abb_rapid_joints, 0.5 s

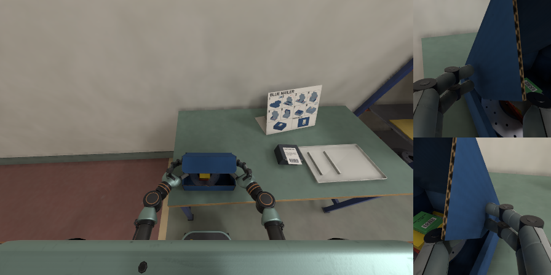R joints -25 0 103 81 -24 3, 470 -142 935, 88 41 -25, 42 -91 0, 0, tips 0 -6 145, 12 11 147, -12 9 145. L joints -25 -4 103 75 -26 5, 471 118 933, 87 -42 -26, -44 -90 0, 20, tips 0 19 146, 12 -19 146, -12 -18 147. Torso joints 840. Base. Head 0 52. Camera 126 -2 1596, 62 0 -78, 0 -100 0
T_ROB_R: MoveAbsJ [-25.1,-0.2,103.4,80.6,-24.5,3.2], vmax, fine, tool0;
T_ROB_R: g_MoveTo 0.0;
T_ROB_R: Set_thumb [0.0,-6.0,144.9];
T_ROB_R: Set_index [11.5,11.4,146.8];
T_ROB_R: Set_middle [-11.5,9.2,145.3];
T_ROB_L: MoveAbsJ [-24.5,-4.0,103.0,75.4,-26.5,4.6], vmax, fine, tool0;
T_ROB_L: g_MoveTo 20.2;
T_ROB_L: Set_thumb [0.0,19.0,145.5];
T_ROB_L: Set_index [11.5,-18.5,146.3];
T_ROB_L: Set_middle [-11.5,-18.0,146.6];
Set_torso [840.2];
Set_base [0.0,0.0,0.0];
Set_head [0.0,51.5];

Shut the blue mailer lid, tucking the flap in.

T_ROB_R: MoveAbsJ [-24.7,-0.4,103.0,79.9,-25.2,3.6], vmax, fine, tool0;
T_ROB_R: Set_thumb [0.0,11.0,135.6];
T_ROB_R: Set_index [11.5,-13.5,135.1];
T_ROB_R: Set_middle [-11.5,-1.5,140.8];
T_ROB_L: MoveAbsJ [-30.9,13.1,115.1,77.9,-33.3,15.0], vmax, fine, tool0;
T_ROB_L: g_MoveTo 60.4;
T_ROB_L: Set_thumb [0.0,39.4,145.6];
T_ROB_L: Set_index [11.5,-38.3,146.4];
T_ROB_L: Set_middle [-11.5,-38.1,146.7];
Set_base [0.0,-0.1,0.0];
Set_head [-0.1,51.5];
